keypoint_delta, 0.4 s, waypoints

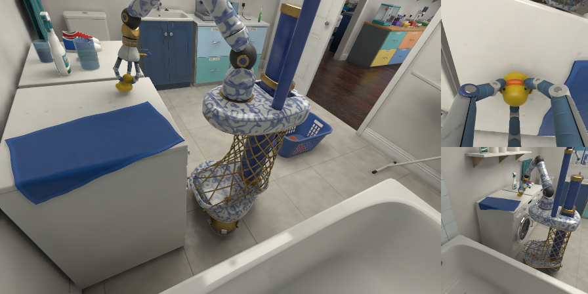R -377 472 958, -18 98 -13, 18 -10 -98, 36, tips 0 -25 146, 23 13 146, -23 13 146. Camera 1388, 8 66 75, 99 -12 0

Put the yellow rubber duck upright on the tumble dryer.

R500507500504498485498501514t500502500i493498498m510496496
